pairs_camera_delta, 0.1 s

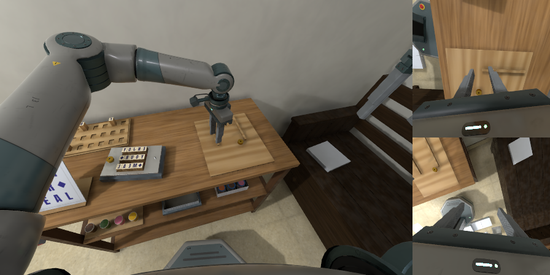R 447 -52 378, 0 65 76, 97 17 -15, 100. L 40 -7 659, -1 65 76, -43 -69 58, 42. Base. Camera 587, 0 -65 -76

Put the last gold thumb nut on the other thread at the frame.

R: position x=+0 y=+0 z=+0 rotation rx=+0.0 ry=-0.1 rz=+0.0 | L: position x=+81 y=-12 z=+13 rotation rx=+0.4 ry=-11.7 rz=-14.3 | base forward=+0 left=+0 turn_left=+0.0
